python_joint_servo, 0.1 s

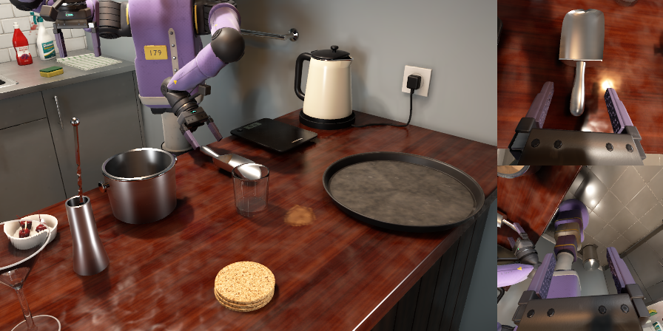R joints 121 43 -94 96 -67 103 -124, 343 -144 1261, 0 0 -100, 0 -100 0, 68. L joints 88 11 -133 125 49 -107 -10, 281 124 1008, 54 53 -65, 70 -72 0, 68. Torso joints 506. Camera 1366 245 1466, -90 -1 -44, 0 100 -2
right.servo_j([2.110, 0.746, -1.640, 1.683, -1.166, 1.800, -2.170])
right.gripper.move(0.068)
left.servo_j([1.535, 0.200, -2.328, 2.185, 0.851, -1.860, -0.170])
left.gripper.move(0.068)
torso.move(0.506)

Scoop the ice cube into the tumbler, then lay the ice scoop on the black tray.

right.servo_j([2.111, 0.747, -1.639, 1.688, -1.164, 1.801, -2.166])
left.servo_j([1.539, 0.206, -2.329, 2.188, 0.850, -1.856, -0.173])
